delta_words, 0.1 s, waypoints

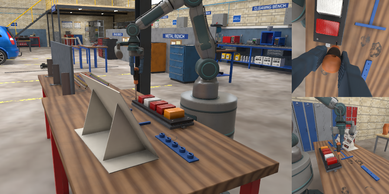R -72 236 1465, 1 100 -1, -94 0 -33, 31. Base. Camera 1301, 0 25 97, 100 -1 0

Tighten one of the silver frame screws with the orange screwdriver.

R right 1 up 22 near 1 ccw 6 close 9 B500501500
